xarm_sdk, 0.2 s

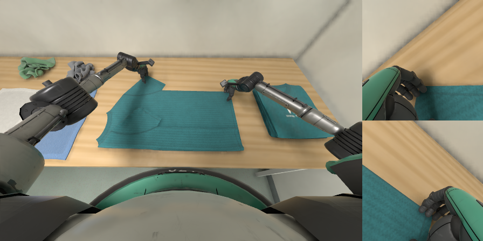R 567 -268 818, 0 0 -100, 100 -1 0, 48, tips 15 16 124, 21 78 125, 4 79 125, -12 79 122, -27 81 109. L 703 227 824, 1 -1 -100, -100 0 -1, 48, tips 15 -15 124, 21 -78 125, 4 -78 125, -13 -79 121, -28 -81 109. Base. Head 0 57. Camera 93 0 1356, 49 0 -87, 0 -100 0
right.set_servo_cartesian([567.5, -267.6, 818.1, 180.0, 0.2, 89.4])
right.set_gripper_position(422)
right.move_thumb(14.9, 15.6, 124.2)
right.move_index(21.0, 78.2, 125.2)
right.move_middle(4.3, 78.5, 125.1)
right.move_ring(-12.4, 78.9, 121.7)
right.move_little(-27.5, 81.0, 109.5)
left.set_servo_cartesian([702.9, 226.7, 823.9, -179.4, -0.4, -90.1])
left.set_gripper_position(424)
left.move_thumb(15.0, -15.2, 123.9)
left.move_index(21.0, -78.0, 125.4)
left.move_middle(3.6, -78.1, 124.8)
left.move_ring(-12.5, -78.5, 121.5)
left.move_little(-27.5, -80.6, 109.2)
base.move(0.0, 0.0, 0.0)
head.move(0.1, 57.3)

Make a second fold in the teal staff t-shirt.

right.set_servo_cartesian([567.6, -267.8, 817.5, 180.0, 0.2, 89.3])
right.set_gripper_position(424)
right.move_thumb(15.1, 15.7, 124.2)
right.move_index(21.0, 78.4, 125.2)
right.move_middle(4.3, 78.6, 125.1)
right.move_ring(-12.4, 79.1, 121.8)
right.move_little(-27.4, 81.2, 109.4)
left.set_servo_cartesian([703.0, 226.7, 823.1, -179.4, -0.4, -90.1])
left.set_gripper_position(427)
left.move_thumb(15.2, -14.9, 123.9)
left.move_index(21.0, -78.1, 125.4)
left.move_middle(3.6, -78.2, 124.8)
base.move(-0.2, 0.0, 0.0)
